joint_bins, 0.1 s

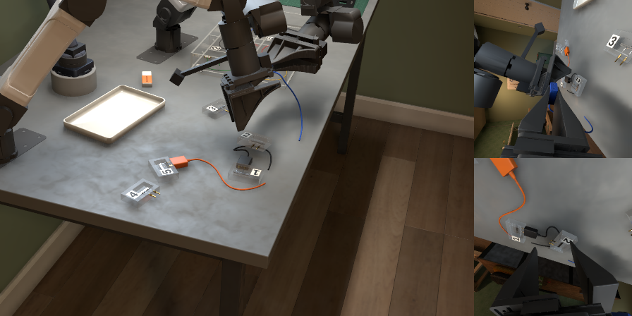R joints 41 38 68 59 104 0, 430 -32 63, 35 -1 -94, -60 77 -23, 60. L joints 6 33 90 46 15 11, 421 91 128, -6 -97 -25, 3 25 -97, 12. Camera 948 -1091 746, -36 75 -55, 88 47 5

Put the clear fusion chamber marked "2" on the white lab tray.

128 128 128 128 128 138 205 128 128 128 128 128 128 5
